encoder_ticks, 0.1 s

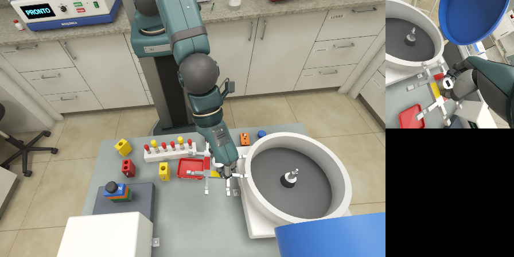R joints -11 40 89 22 -10, 678 127 212, -10 -12 -99, 94 31 -13, 26, tips 15 25 124, 25 66 126, 7 66 125. Torso joints 708. Base. Camera 900 64 669, -60 2 -80, 15 99 -8
1926,2504,3058,2293,1939,26,15,25,124,25,66,126,7,66,125,708,0,0,2048

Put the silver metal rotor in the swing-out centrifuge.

1885,2501,3018,2315,1971,11,17,49,116,22,52,121,6,56,121,708,0,0,2048
